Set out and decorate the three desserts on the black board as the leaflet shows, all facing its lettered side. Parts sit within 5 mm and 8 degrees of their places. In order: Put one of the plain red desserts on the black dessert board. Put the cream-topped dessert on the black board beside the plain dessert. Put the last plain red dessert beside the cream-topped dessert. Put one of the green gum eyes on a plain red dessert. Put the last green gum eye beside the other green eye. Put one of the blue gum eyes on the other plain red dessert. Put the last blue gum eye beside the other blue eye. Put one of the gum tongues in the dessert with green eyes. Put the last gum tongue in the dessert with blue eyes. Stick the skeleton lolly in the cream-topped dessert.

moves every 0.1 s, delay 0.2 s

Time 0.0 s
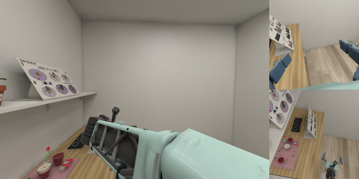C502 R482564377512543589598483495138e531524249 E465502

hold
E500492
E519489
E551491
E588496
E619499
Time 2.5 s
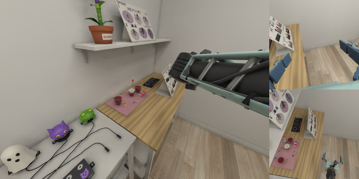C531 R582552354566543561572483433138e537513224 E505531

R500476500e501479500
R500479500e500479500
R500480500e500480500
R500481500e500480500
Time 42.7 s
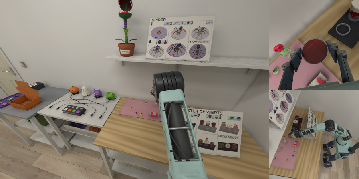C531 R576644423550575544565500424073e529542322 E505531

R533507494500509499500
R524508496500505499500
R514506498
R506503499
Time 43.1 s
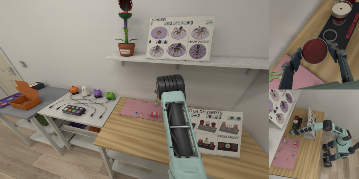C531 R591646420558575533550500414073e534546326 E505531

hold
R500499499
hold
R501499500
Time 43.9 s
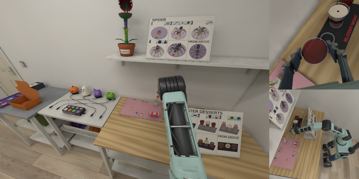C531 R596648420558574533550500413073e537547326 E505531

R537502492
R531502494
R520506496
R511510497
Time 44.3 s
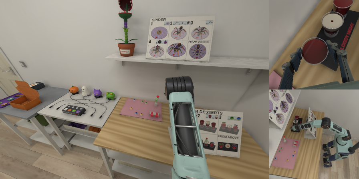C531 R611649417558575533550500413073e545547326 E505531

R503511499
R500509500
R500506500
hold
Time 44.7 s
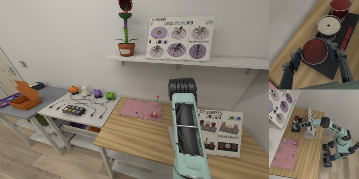C531 R616654416558574533550500413073e546550328 E505531

hold
R500500500500500500512
hold
hold
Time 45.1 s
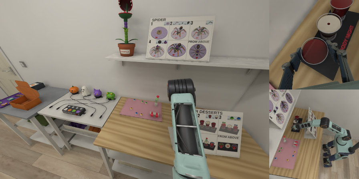C531 R616654416558574533550500413075e545550328 E505531

hold
hold
hold
R496492498
R492483496
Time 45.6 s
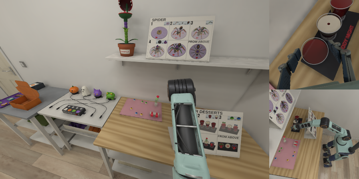C531 R616654416558574533550500413085e545550328 E505531

R484475495500499500500
R477475496500498501460
R465485502500494500460
R454496507500491500460
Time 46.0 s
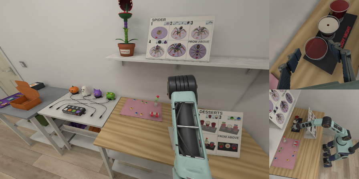C531 R607644414557574536553501415079e542543323 E505531

R449502510499489500500
R448502511500488500500
R448504512500486500500
R448504513500484500500e478498496
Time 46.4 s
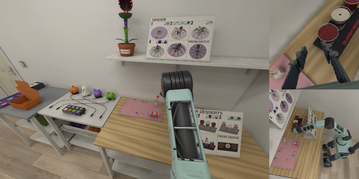C531 R588644418551574543565500424043e533539321 E505531

R454504514501483500500e482499497
R459504515501482500500e488499498
R466505514501482501500
R470505514501481501500
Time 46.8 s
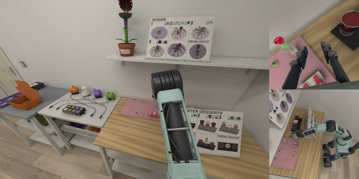C531 R567646424539574555582500442043e526539319 E505531

R472505514501481500500
R473505514501481500500
R472505514501481501500
R473505514501482501500
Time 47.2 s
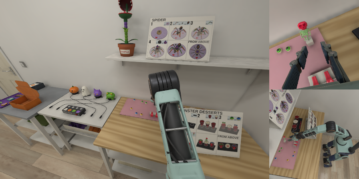C531 R554648430522573565595501468043e525540320 E505531

R473505515502482500500
R473505516502481500500
R477507519501481500500
R484507523501482501500
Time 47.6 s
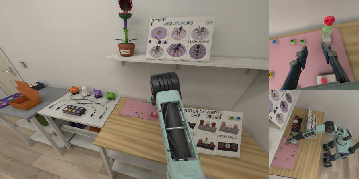C531 R541651438500571570600501499043e528543323 E505531

R488508528502481501500
R492510530502482500500
R495513527502485500500
R497515523501489500500
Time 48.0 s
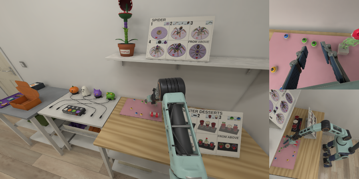C531 R536655449482570569597500525043e536553330 E505531

R499514516501494500500
R498513509
R499507504
hold
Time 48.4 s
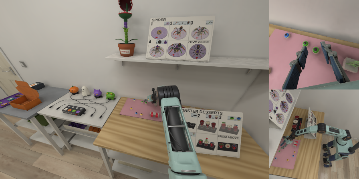C531 R535661455476570568594500533043e538563336 E505531

hold
hold
R500501500
R500503501
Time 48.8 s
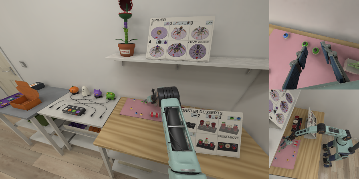C531 R535661455477570568595500533043e538564336 E505531

R500505502
R500505502500499500500
R499505502
R499505502
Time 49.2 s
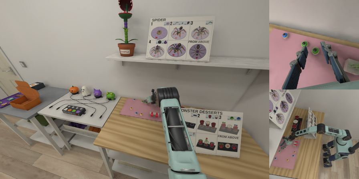C531 R535663456476570568594500533043e538566337 E505531

R499505501
R500506501
R500506502
R499505502
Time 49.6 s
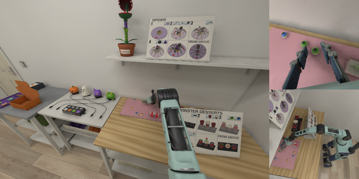C531 R535666456476570568594500534043e538568337 E505531

R499504502
R499504501
hold
hold
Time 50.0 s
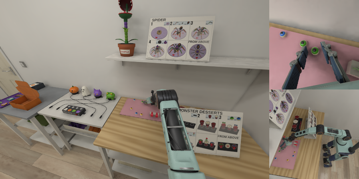C531 R534667457476570568594500534043e538570338 E505531

R501499500500500500477
hold
R500500500
hold
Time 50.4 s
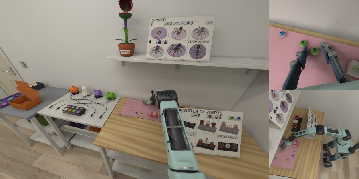C531 R534667457476570568594500534031e538570338 E505531

hold
R500500500500500500494
hold
hold
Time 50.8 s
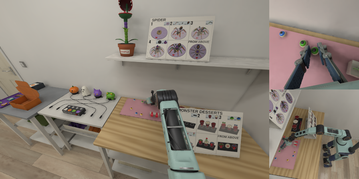C531 R534667457476569568594500534023e538570338 E505531

R500491500
R501481498500501501500
R506476488500505501500
R511477478501509501500
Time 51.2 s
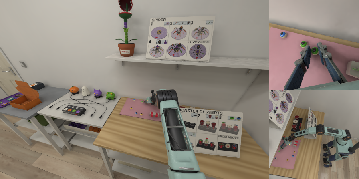C531 R535663457476569568594500533023e538567337 E505531

R515478469501513502500
R518483464500514502500
R519487463499516501500e481467479
R521488466499517501500e464475482
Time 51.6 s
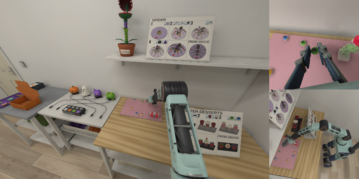C531 R542654443488568573599503513023e541550328 E505531

R521489474500519501500e465483485
R523491483501519502500e471491489
R522494489501519502500e473497494
R521495492500519501500e474501496
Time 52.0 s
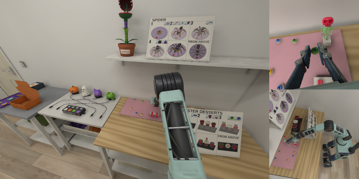C531 R550649433504567574599506490023e527541322 E505531

R521495494500519501500e474503497
R521495495501519501500e476505498
R521495494501519501500e477506499
R520495494501518502500
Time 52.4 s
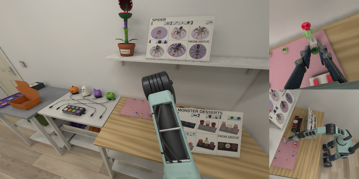C531 R559647430522567570592509462023e518542320 E505531

R520495494501518502500
R520496494501518501500
R523495493501519501500
R529494492501519502500
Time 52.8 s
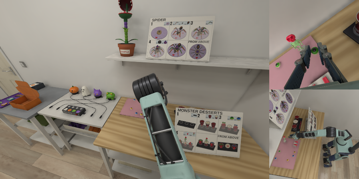C531 R568646427538568563579512439023e510545320 E505531

R538494491501517502500
R547495490500515501500
R551495490500512501500
R552495490501509501500
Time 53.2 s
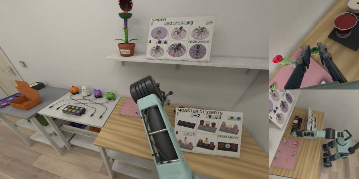C531 R584643423552568552560514421023e512547323 E505531

R549496490501507501500
R542499490500506500500
R531502492500504500500
R519505494
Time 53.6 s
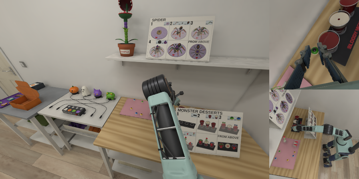C531 R605642419557569546550516415023e524547325 E505531

R509505496
hold
R500500499
hold
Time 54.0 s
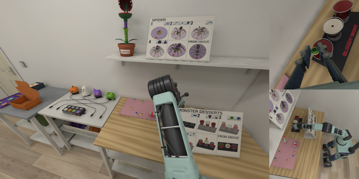C531 R610644417557569545549516414023e527547326 E505531

R500500500
R502503502
R504506503
R504508502
R503508502
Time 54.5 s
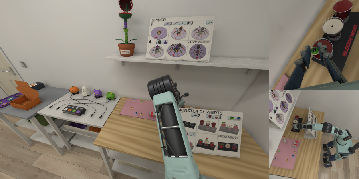C531 R611644417557569545549516414023e528549327 E505531

R501508501
R500507500
R500505500
hold
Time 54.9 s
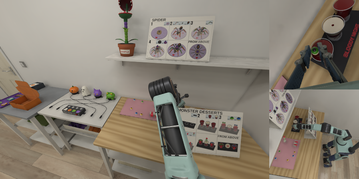C531 R612648418557569545549516414023e528551329 E505531

hold
hold
R500499500500500500510
R500500500500500500506
hold
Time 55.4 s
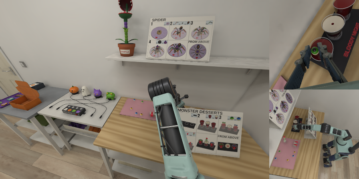C531 R612649418557569545549516414024e528551329 E505531

hold
hold
hold
R496491499
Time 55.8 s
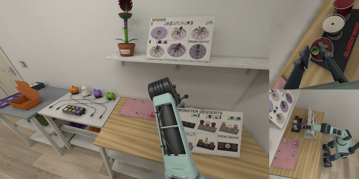C531 R612649418557569545549516414029e528551329 E505531

R490483498500499500514
R477483499499496500500
R464491502499493499500
R454497505499491498500
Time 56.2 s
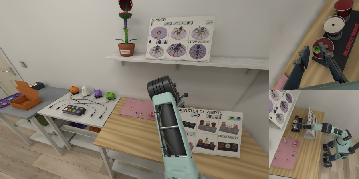C531 R607644418556569546551516415039e525547326 E505531

R447500507498490498500
R446502509497488498500
R446504513497487498500
R448506516497485499500
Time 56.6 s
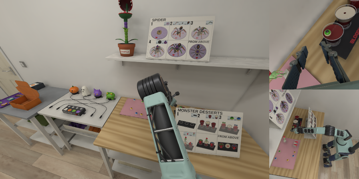C531 R582643421549569554566511426043e514544321 E505531

R447507520497483499500
R450507521498483498500
R449509522498483498500
R450509523497483498500
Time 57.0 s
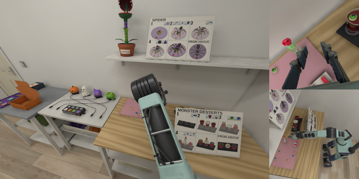C531 R560646429537570561582506444043e510545320 E505531

R452509524497484498500
R455510528498486499500e504513511
R456511532498488499500
R460512536499491499500
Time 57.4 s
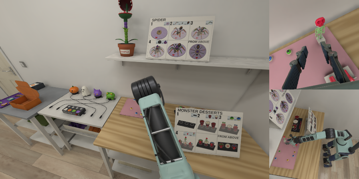C531 R541650439526571565592502461043e511549323 E505531

R464513538500493500500
R471515535500495500500
R478516530500496500500
R487517521
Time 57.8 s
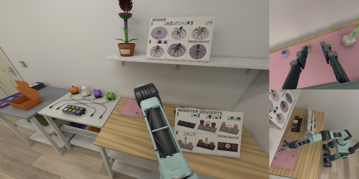C531 R525655454520572566596500471043e513562332 E505531

R497515511
R499508504
hold
hold
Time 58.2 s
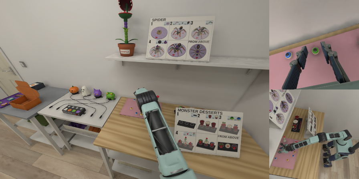C531 R522661461519572567596500473043e515571336 E505531

hold
hold
R501502500
R501505501
R501506502
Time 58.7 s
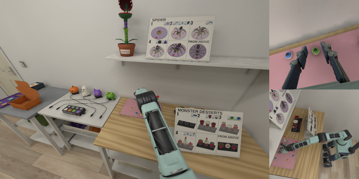C531 R522661461519572567596500473043e514571336 E505531

R500506502500499500500
R500506502
R501505502
R501505502
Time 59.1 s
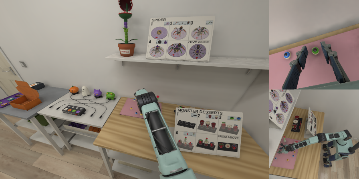C531 R522664461518572567596500474043e515574337 E505531

R501505501
R501506501
R501505502
hold
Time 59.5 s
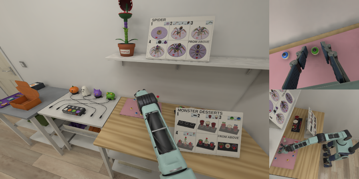C531 R523666462518572567596500474043e515576337 E505531

hold
R499500500500500500476
hold
hold
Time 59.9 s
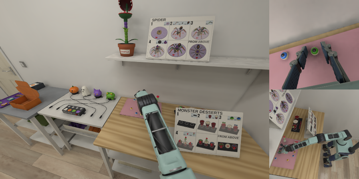C531 R523667462518572567596500474043e516577338 E505531

hold
hold
hold
R501500499500500500495
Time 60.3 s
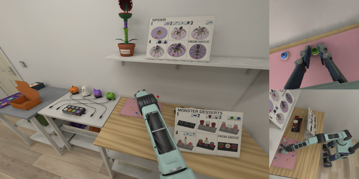C531 R522667462518572567596500474023e515577338 E505531

hold
R500500500
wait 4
R500491500
R502481498
